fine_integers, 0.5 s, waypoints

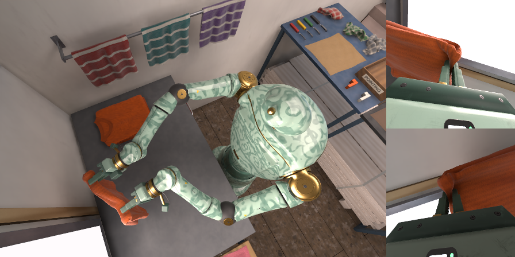R 806 -84 1194, 95 19 -24, -24 -4 -97, 10. L 715 65 1192, 95 19 -25, 24 5 97, 7. Base. Camera 474 148 1996, -15 -34 -93, -93 38 1
80564,-8353,119429,-14865,12239,-9501,1019,71466,6499,119207,12730,15576,12085,709,0,0,0

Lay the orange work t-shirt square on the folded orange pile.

80502,-8428,119385,-14921,12239,-9513,676,71438,6475,119237,12712,15565,12101,535,3951,-4799,-1756
